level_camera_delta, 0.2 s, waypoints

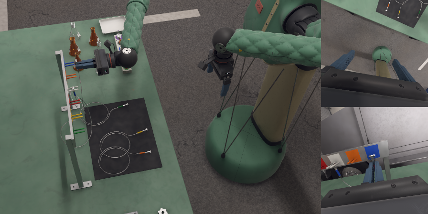R -306 1303 1192, -97 0 -24, -24 0 97, 4. L 242 1169 1004, 0 100 0, -34 0 94, 110. Camera 1631, 2 80 60, 100 -3 0

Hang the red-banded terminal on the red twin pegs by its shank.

R515477514500500500496 L500500500500500500500
